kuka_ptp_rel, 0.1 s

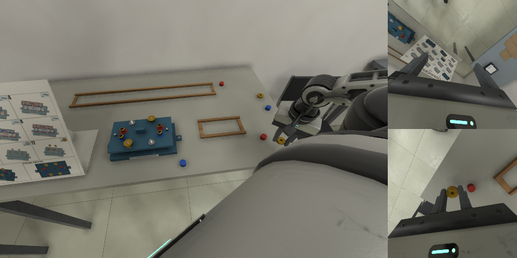R joints 73 117 -110 126 -106 57 -100, 171 -464 878, 0 0 -100, 92 39 0, 27. L joints -21 142 38 63 132 -113 10, 411 368 1353, 0 0 -100, 0 100 0, 110. Torso joints 463. Base. Head -36 52. Camera 101 -44 1329, 50 -36 -79, -59 -81 0

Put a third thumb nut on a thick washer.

R: PTP_REL {A1 0.24, A2 -1.83, A3 3.76, A4 2.01, A5 1.38, A6 3.59, A7 -1.08}
R: GRIP(0.0)
L: PTP_REL {A1 -0.04, A2 0.05, A3 0.01, A4 -0.06, A5 0.01, A6 -0.01, A7 -0.01}
